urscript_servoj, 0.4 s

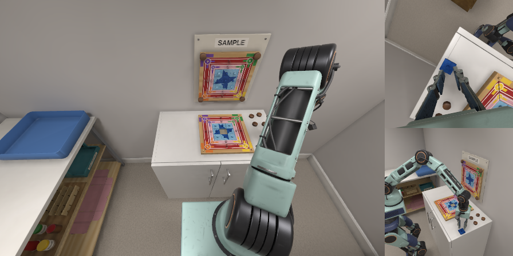R joints 23 53 -27 85 29 50 74, 455 -372 860, -1 1 -100, -71 70 2, 28. Torso joints 378. Base. Camera -4 133 1509, 63 -1 -77, -2 -100 0
servoj([0.4076, 0.9213, -0.4778, 1.4875, 0.5042, 0.8736, 1.2936])
rq_move(204)
set_torso([0.378])
set_base([0.000, 0.000, 0.0000])

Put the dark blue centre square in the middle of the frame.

servoj([0.4148, 0.9290, -0.4792, 1.4837, 0.5046, 0.8635, 1.2865])
